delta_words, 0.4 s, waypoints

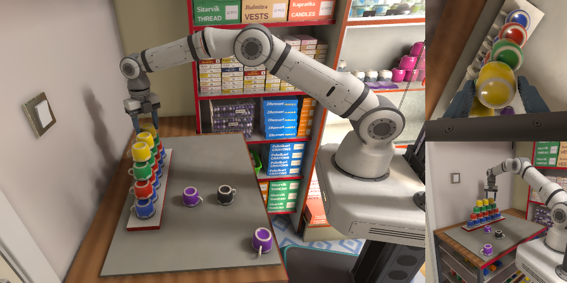R -252 423 784, 0 100 0, 79 0 62, 59. Base. Camera 1441, -2 53 85, 100 4 0

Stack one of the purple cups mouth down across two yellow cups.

R up 16 open 11 B500500500
